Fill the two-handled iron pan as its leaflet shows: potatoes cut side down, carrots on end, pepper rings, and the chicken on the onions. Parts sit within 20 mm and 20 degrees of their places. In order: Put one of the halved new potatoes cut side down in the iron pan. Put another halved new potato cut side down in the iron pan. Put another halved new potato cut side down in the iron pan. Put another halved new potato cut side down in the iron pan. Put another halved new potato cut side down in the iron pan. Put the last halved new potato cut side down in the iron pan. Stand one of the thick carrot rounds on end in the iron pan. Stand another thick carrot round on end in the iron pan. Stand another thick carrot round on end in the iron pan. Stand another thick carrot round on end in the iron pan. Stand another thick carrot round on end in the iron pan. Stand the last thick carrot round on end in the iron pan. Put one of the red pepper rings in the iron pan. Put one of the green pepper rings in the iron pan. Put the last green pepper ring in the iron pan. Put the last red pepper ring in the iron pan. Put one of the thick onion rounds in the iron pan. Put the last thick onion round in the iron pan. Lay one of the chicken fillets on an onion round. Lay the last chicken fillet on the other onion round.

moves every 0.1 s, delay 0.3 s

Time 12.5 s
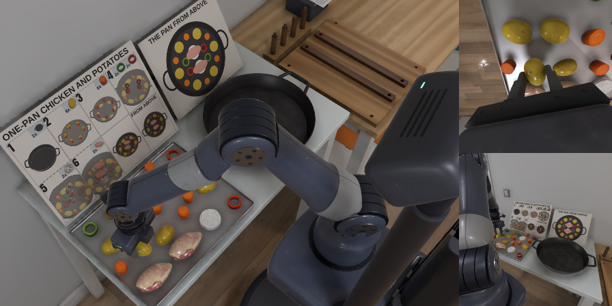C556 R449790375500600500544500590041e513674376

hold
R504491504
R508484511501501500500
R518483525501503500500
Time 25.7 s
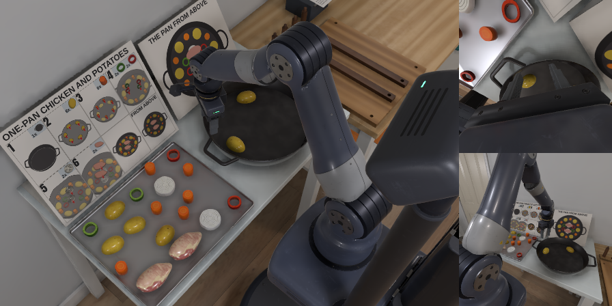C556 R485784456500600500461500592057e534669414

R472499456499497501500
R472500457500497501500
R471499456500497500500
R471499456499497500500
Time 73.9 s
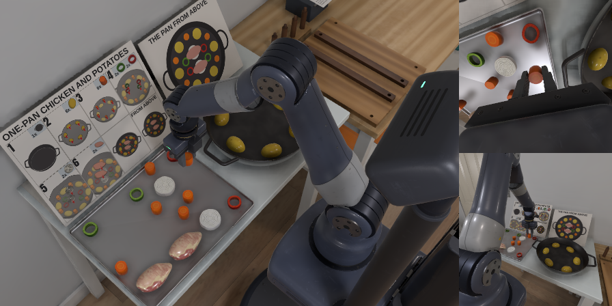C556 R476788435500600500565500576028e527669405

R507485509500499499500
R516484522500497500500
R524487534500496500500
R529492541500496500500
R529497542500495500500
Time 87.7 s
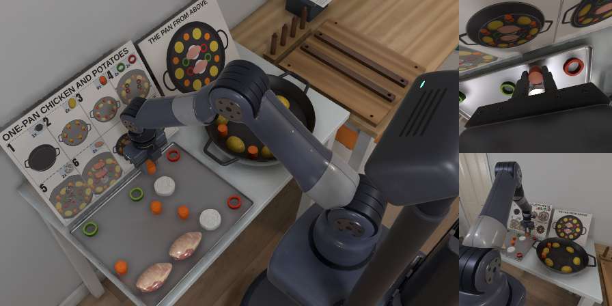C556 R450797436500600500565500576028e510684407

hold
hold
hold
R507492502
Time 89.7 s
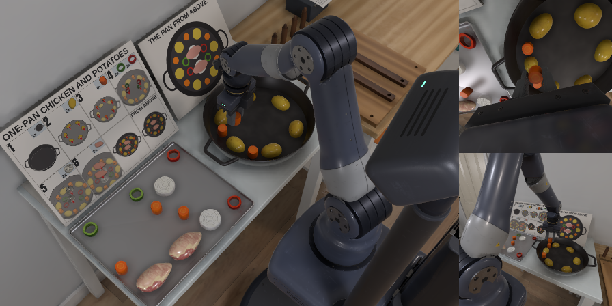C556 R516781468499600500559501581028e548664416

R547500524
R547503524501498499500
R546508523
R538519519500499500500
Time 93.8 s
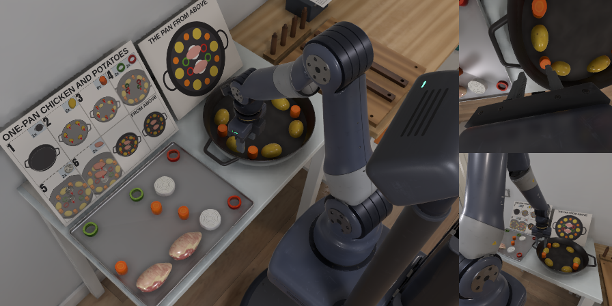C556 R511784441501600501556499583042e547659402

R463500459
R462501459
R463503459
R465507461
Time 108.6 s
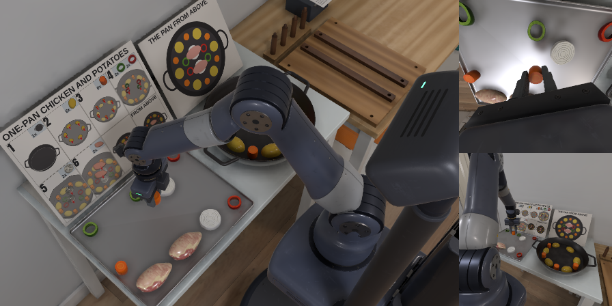C556 R457788406500600500531500595028e517672391

R519484524500499500500
R527488535
R531492541500499500500
R532496543500498500500
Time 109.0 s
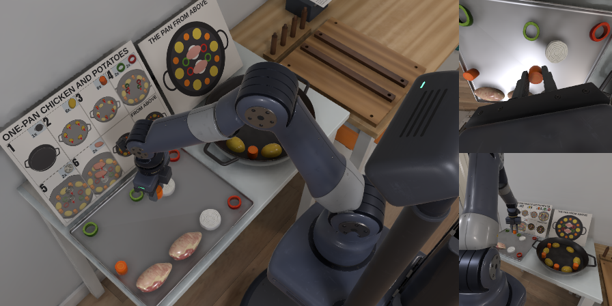C556 R462783413500600500531500595028e522669393

R532498543
R532499542501499500500
R532499542501498500500
R532500542
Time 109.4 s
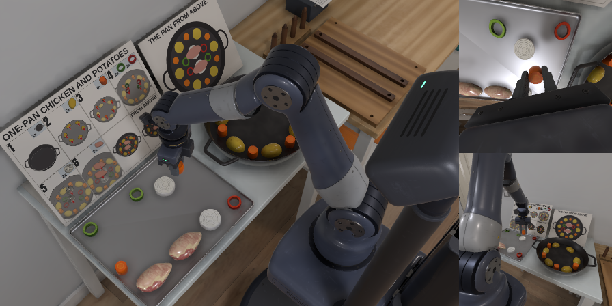C556 R474781429500600499529501596028e530666400

R531500543500498500500
R532499543
R532499542501498500500
R532500543
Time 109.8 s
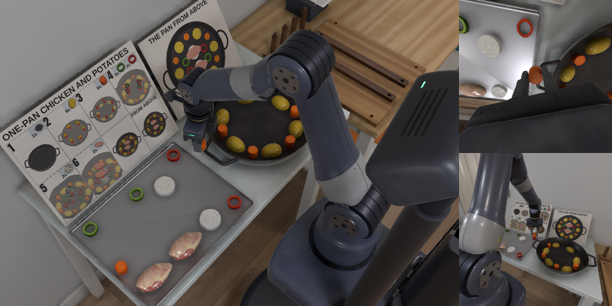C556 R488781448500600499526501597028e536665408

R532500543501499499500
R531499542501498499500
R531499542
R531500542500499500500
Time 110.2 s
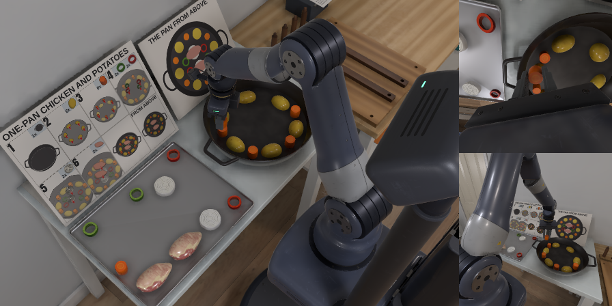C556 R502781467500600500524500597028e542667417

R532500543500498500500
R532500543
R530503541501499500500
R530508540501499500500
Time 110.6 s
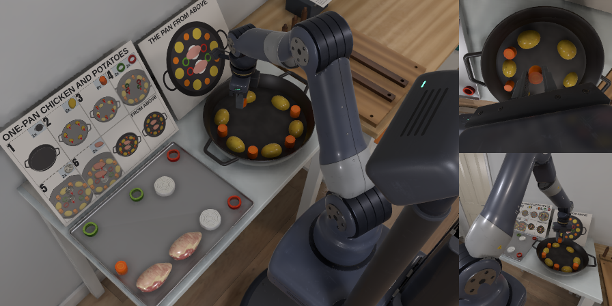C556 R516782485500600499521501598028e547670427

R525520533
R519531524501499499500
R510535513
R503530504
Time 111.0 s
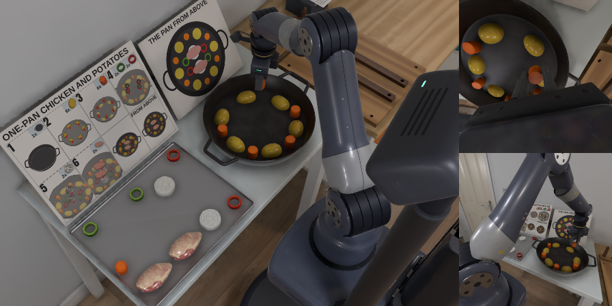C556 R530788503500600499519501598028e552677438

R500522499
R500513499500500500507
R500505499
hold
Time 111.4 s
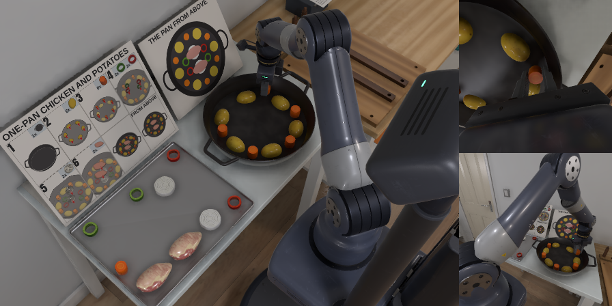C556 R531799506500600500519500598028e551685445

hold
hold
hold
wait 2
R500499498
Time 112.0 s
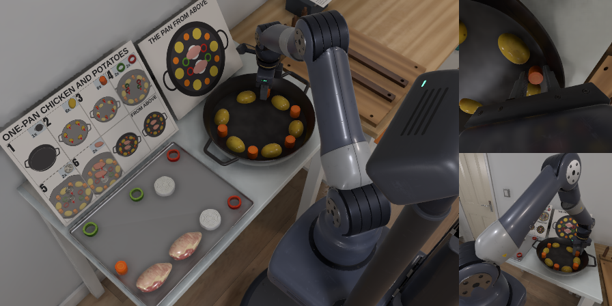C556 R531801506500600500519500598035e551686445

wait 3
R500490499
R500478498
R496467491500499501500
R490462482500498501507
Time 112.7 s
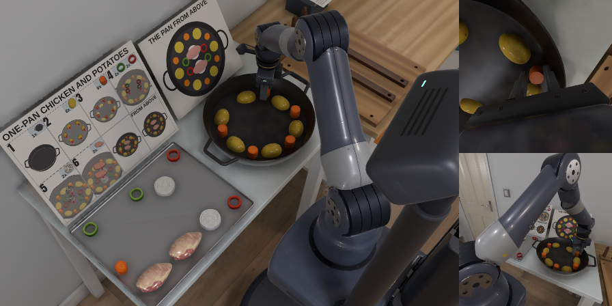C556 R531799505500600500519500598035e551685445

R481470470500496500500
R475484460500494499500
R472493455500493500500
R473498455500492500500
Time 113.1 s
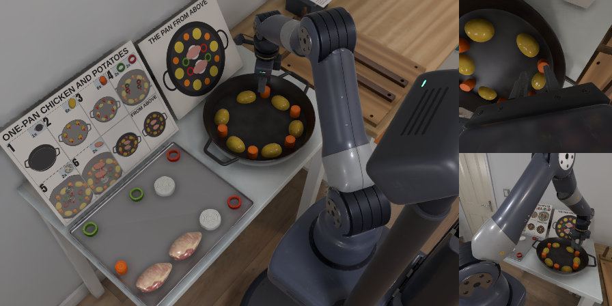C556 R525785496500600500514500599042e551675435

R472500454500491500500
R472500454499491500500
R472499454499491501500
R472499455500491501500
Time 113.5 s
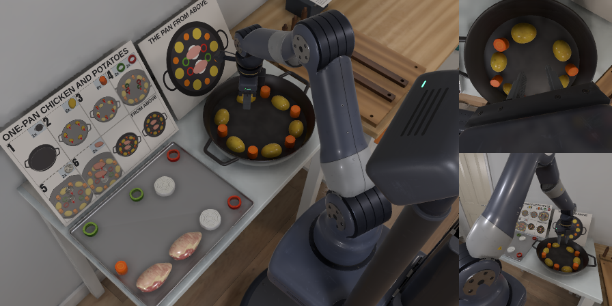C556 R514784479500600501503499600042e546669424

R472499455500491500500
R472499455499492500500
R472500455499492500500
R472500454499491501500
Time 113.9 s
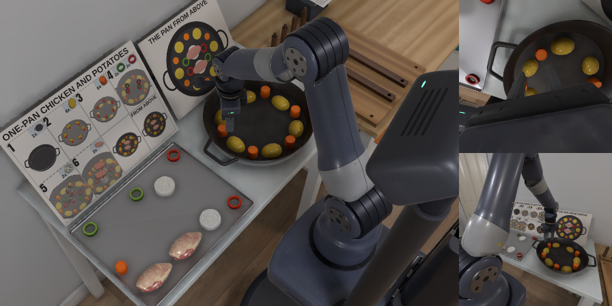C556 R501784459500600501490499599042e541665413

R472499455500491501500
R472499455500491500500
R472500455499491500500
R473500456499491501500
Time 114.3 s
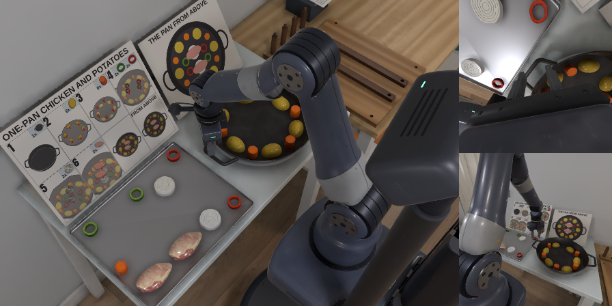C556 R486784437500600501475499597042e536664404

R473499456499491501500
R472499456499492500500
R472500455500492500500
R472500454500491500500
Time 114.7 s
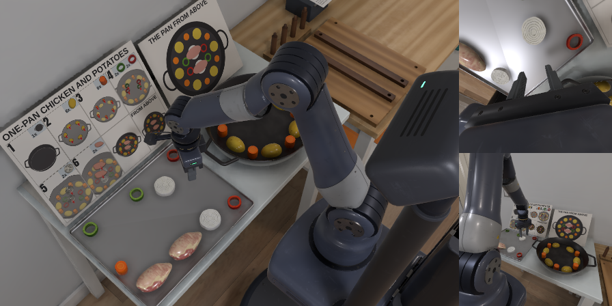C556 R473784417500600500462500593042e530665396

R473499456499491501500
R472499456499491501500
R473499456499491500500
R472500456500491500500
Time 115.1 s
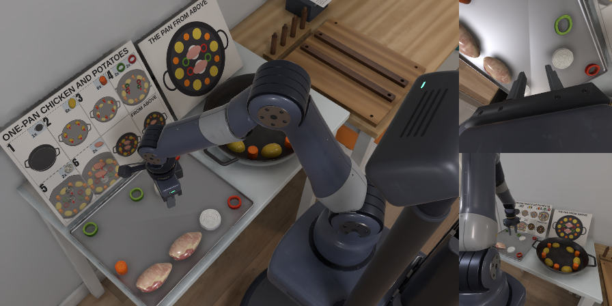C556 R460784397500600500450500587042e523667387

R473501456500492501500
R473502456499492501500
R474506459499493500500
R477510463499495500500
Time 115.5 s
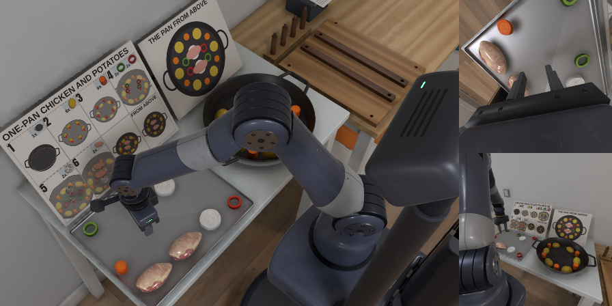C556 R449784380500600501440499580042e515672379

R486512476500497501500
R494511488
R498507496
hold
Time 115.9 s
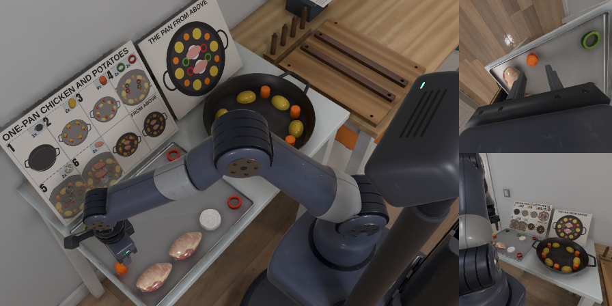C556 R439788365500600501434500575042e508680371

hold
hold
R501499500
hold
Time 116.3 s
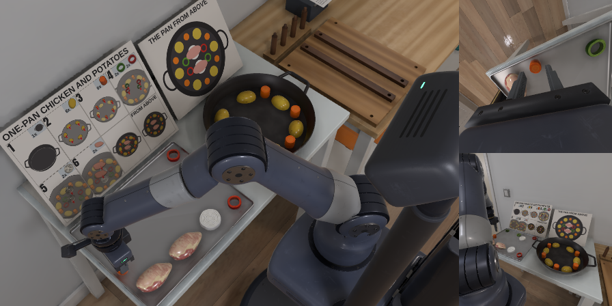C556 R438790364500600500434499575042e506681371

R501499501
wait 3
R501506500
R501514500
R501520500
R501520500
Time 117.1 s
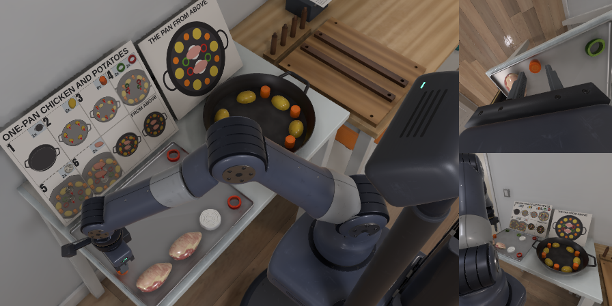C556 R438791364500600500434499575042e506681371

R501516500
R501510500
R501504500
hold
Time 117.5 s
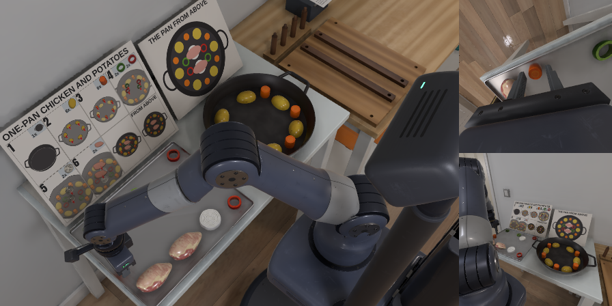C556 R438800364500600500434500575042e503686370

hold
R501499501499500500497
hold
R501499500500500500497
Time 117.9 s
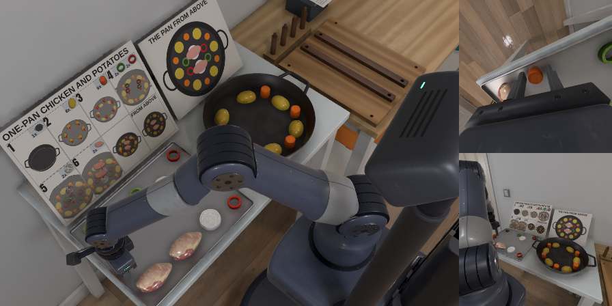C556 R438801364500600500434500575042e502686370

hold
R501499500500500500497
hold
R501499501500500500497
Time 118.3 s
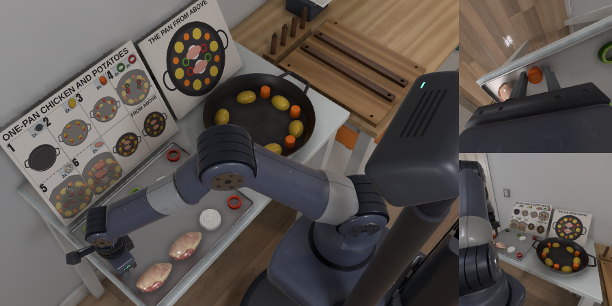C556 R438801364500600500434500575033e502686370

hold
R501499500500500500497
hold
R501499500500500500497
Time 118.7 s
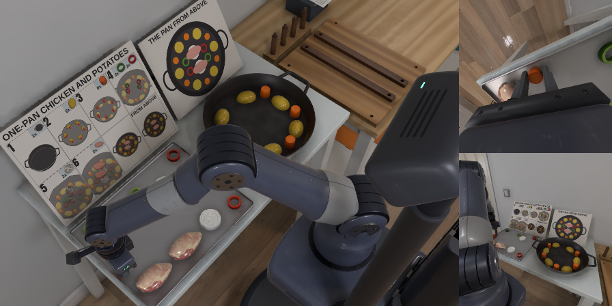C556 R438801364500600500434500575029e502686370

hold
R501494500500500500497
R502485500500500500497
R501475500
R501468501500500500497
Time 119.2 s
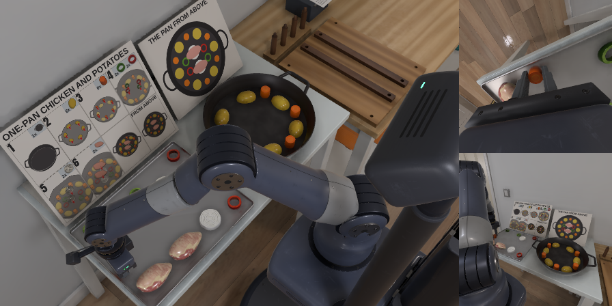C556 R438800364500600500434500575028e502686370

R501472501
R501486500
R501497500
hold
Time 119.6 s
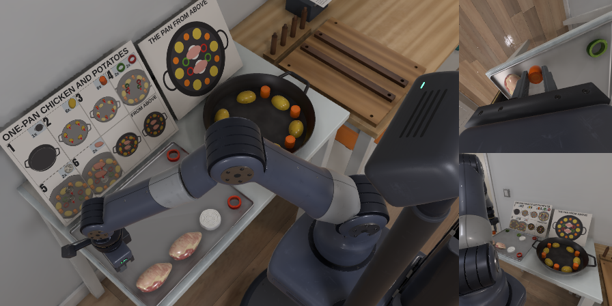C556 R438789364500600500434500575028e507680371

hold
hold
R504492507
R508484515500501501500
R516483530500503501500
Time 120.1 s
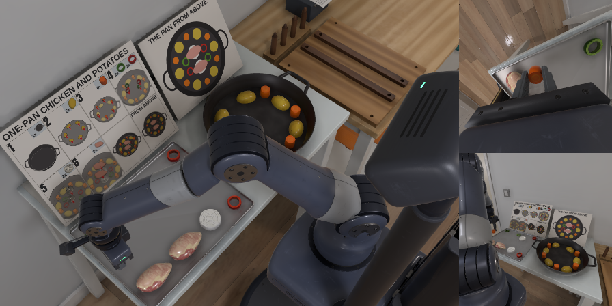C556 R438788364500600500434500575028e507680371

R522488543500504500500
R524493549500505500500
R525496551500506500500
R525498551500506500500
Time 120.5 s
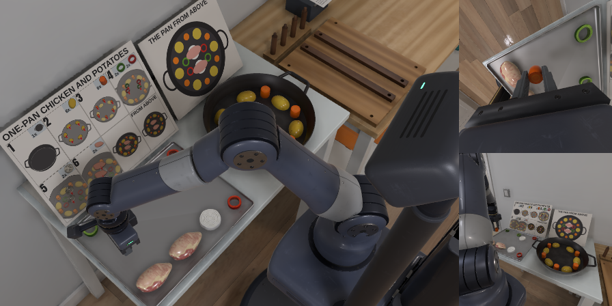C556 R444782376500600500437500577028e514674377

R525499551501506499500
R525499550501506499500
R526499551500506500500
R525499551500506500500
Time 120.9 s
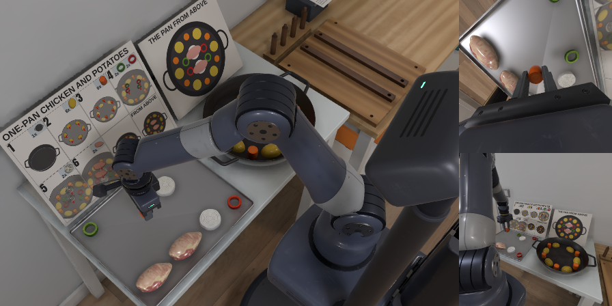C556 R457781401500600500445500584028e520669387

R525499551501506500500
R525500551501506500500
R525500550501506500500
R525499550500506500500
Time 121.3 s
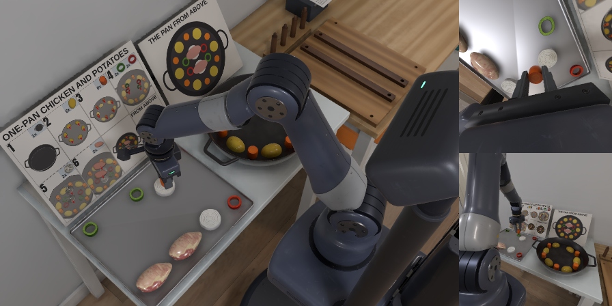C556 R466781420500600500452500588028e526667397

R525499550500506500500
R525500550501506500500
R525500551501506499500
R525499551501506499500
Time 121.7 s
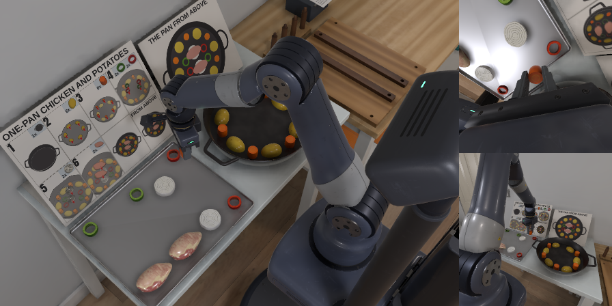C556 R479781445499600499461500592028e531667406

R524499550500506500500
R525500550500506500500
R525500550501506500500
R525501550501506500500
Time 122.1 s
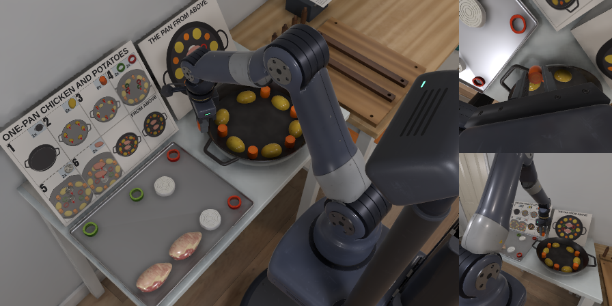C556 R488781465500600499469501595028e535670417

R524505548501505500500
R521517543501504500500
R517529534500503500500
R510535519
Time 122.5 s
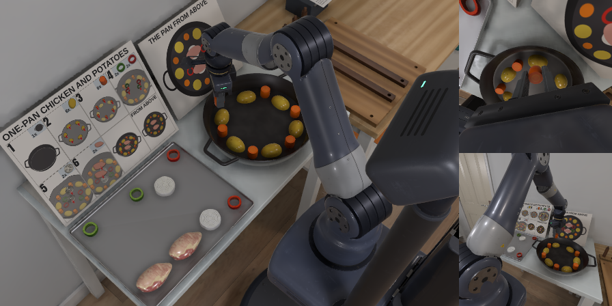C556 R500784489500600500478500598028e538676429

R504533507
R501525500
R500515499501500500507
R500506499
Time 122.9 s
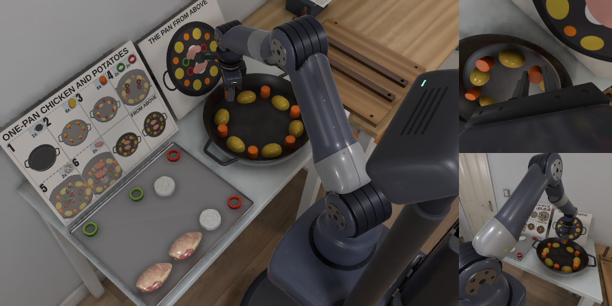C556 R504798497500600499480501598028e537686439

hold
hold
hold
hold
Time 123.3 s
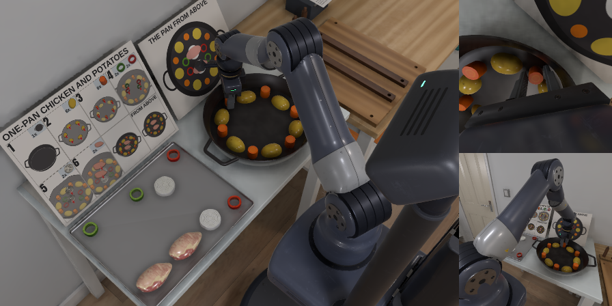C556 R504801496500600500480500598035e537688440

hold
hold
R500499499
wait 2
R501499499
hold
R501498499
R501490499
R501480498
R501468490
R502462480500499500516
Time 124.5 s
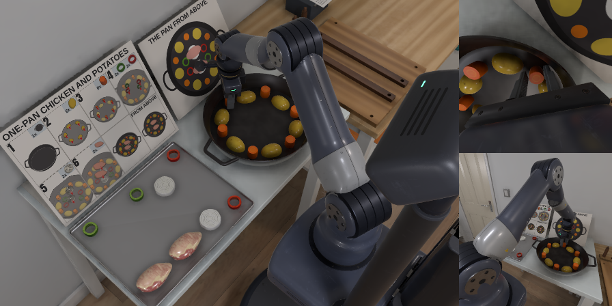C556 R504799496500600500480500598035e537686440

R503469465500498500500
R503483454500498500500
R503494449500498500500
R504498448500498500500
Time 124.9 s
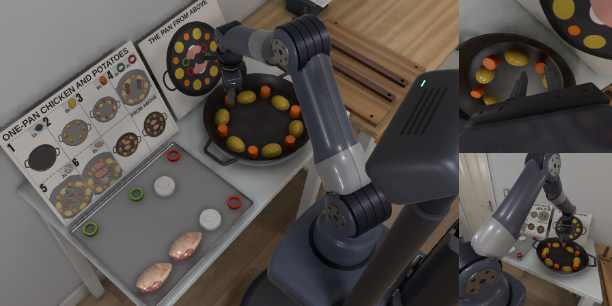C556 R504785488500600500478500598049e540676430

R504499447499498500500
R504499447499497500500
R504500446
R503500448500498500500
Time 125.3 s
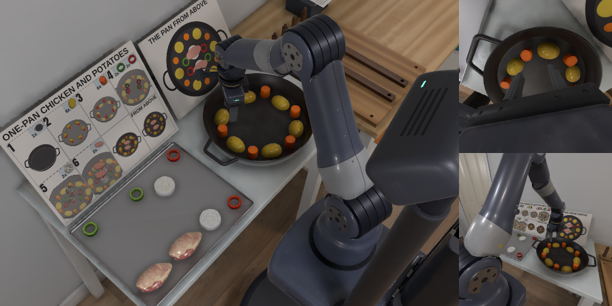C556 R505784468500600501476499597051e543666417

R503500448499497500500
R504500448499497500500
R504501448
R504503448499498500500
